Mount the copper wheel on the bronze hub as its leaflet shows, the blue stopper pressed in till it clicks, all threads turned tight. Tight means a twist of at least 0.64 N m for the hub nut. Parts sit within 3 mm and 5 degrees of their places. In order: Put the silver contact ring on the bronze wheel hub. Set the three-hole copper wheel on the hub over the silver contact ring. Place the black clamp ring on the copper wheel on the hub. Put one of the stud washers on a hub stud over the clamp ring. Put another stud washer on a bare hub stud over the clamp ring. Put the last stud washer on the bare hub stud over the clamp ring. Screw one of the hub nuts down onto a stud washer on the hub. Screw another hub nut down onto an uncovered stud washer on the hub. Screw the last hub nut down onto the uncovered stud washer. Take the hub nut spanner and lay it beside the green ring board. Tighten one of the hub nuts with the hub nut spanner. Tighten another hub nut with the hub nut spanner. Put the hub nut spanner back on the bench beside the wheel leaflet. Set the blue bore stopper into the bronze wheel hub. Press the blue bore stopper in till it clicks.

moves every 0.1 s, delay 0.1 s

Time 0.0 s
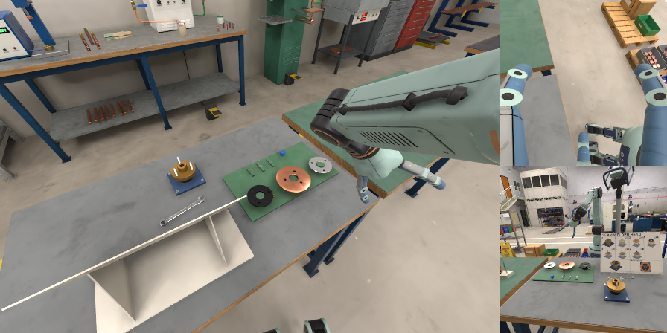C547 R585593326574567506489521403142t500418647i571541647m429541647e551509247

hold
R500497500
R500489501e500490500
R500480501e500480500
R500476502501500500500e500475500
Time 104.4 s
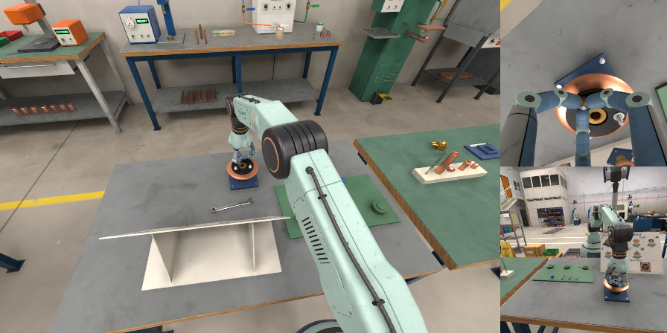C547 R491653402500600500573500432010t500487632i511507632m487506633e522568323

R500500500500446500500
R500500500500445500500t500498500
R500500500500444500500t500499500
R500500500500445500500t500499500i501500500
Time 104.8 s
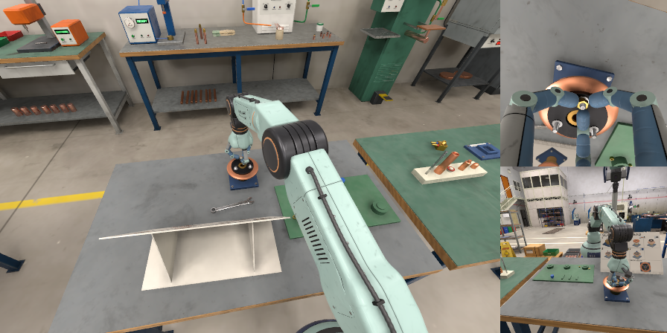C547 R491653402500600500600500508017t500484632i514509632m485508633e522568323

R500500500500445500500
R500500500500444500500t500499501
R500500500500444500500m500501500
R500499500500445500500
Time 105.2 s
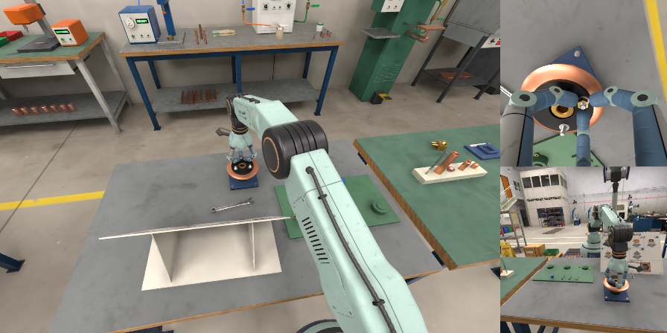C547 R491653402500600500560500580018t500483632i515509632m485508633e522568323

R500499500500446499500
R500500500500445499500
R500501500500445500500
R500500500500445500500
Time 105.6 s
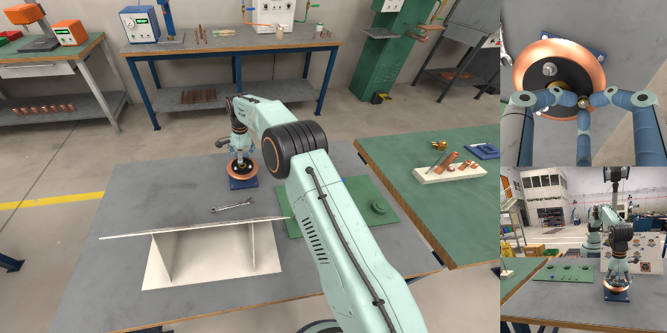C547 R491653402500600500482500598019t500482633i515509632m485509633e522568323

R500499500500445500500
R500500500500445500500
R500500500500444500500
R500500500500445499500
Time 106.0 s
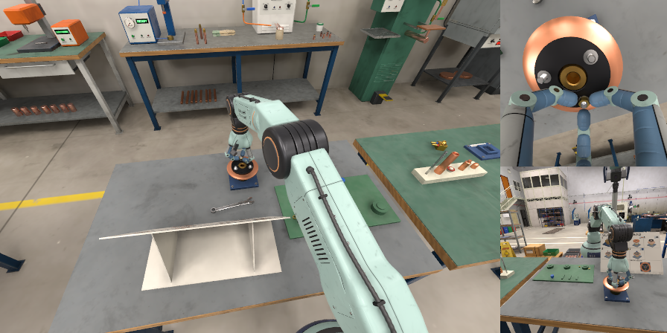C547 R491653402499600500415499552019t500482633i515509632m485509633e522568323

R500500500500449499500
R500500500500468500500
R500500500500489500500
hold
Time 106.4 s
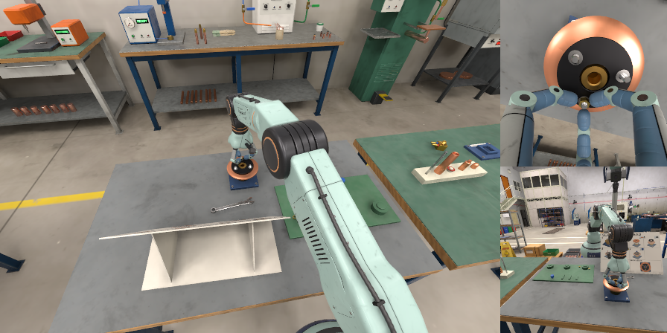C547 R491653402500600500400500496019t500482633i515509632m485509633e522568323

R500500500500500500500
hold
R500500500t500505500i496498501m505497500
hold
Rt500505500
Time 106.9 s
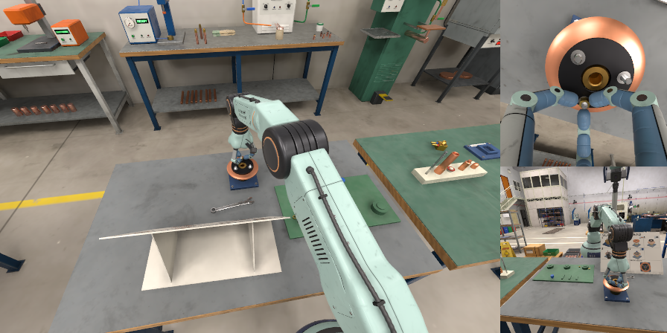C547 R491653402500600500400500495013t500486633i513507633m488507633e522568323

Rt500505500i499499500m505497500
Rt500500499i498499499m501499499
Rt500502498i495497496m505497496
Rt500504496i492495494m507495493
Rt500504497i493496495m507496495
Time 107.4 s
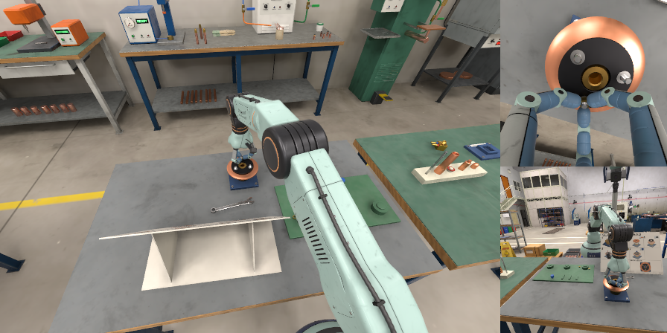C547 R491653402500600500400500495009t500488632i511506632m490506633e522568323

R500500500500504500500
R500500500500523500500
R500500500500544500500
R500500500500554500500
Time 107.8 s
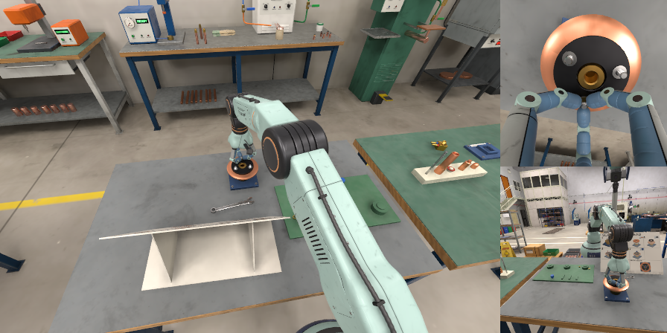C547 R491653401500600500404500529008t500488632i511506632m490506632e522568323

R500500500500556500500t500505497i492496495m507496495
R500500500500556501500m508496494
R500500500500556501500t500506496i491495494m509495494
R500500500500556500500m509496494
